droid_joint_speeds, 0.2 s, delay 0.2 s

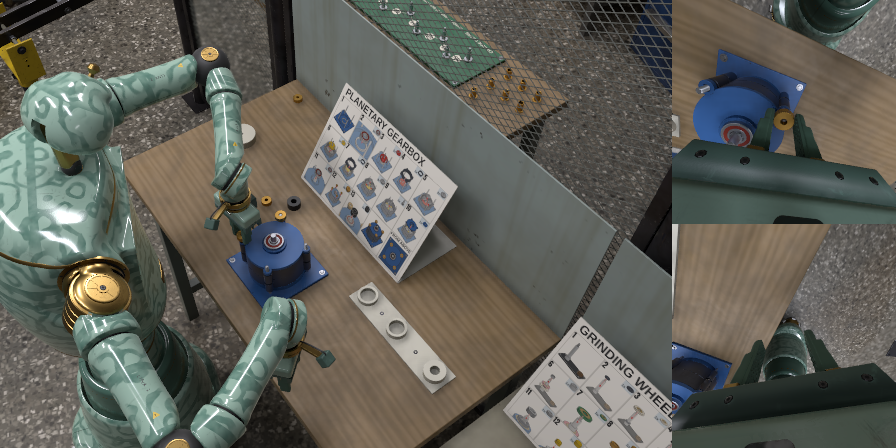R joints 71 76 -68 126 120 -111 -66, 369 -342 174, 1 1 -100, -50 -87 -1, 55. L joints 96 22 -104 120 110 -93 154, 347 53 129, 0 0 -100, -46 89 0, 27. Torso joints 352. Base. Camera 281 -987 1511, 16 58 -80, 96 -28 0

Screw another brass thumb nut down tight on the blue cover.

[0.00, 0.00, 0.00, 0.00, 0.00, 0.00, 0.00, 0.50, -0.09, 0.02, 0.09, 0.01, 0.01, -0.12, -1.00, 0.88, 0.000, 0.000, 0.000, 0.00]
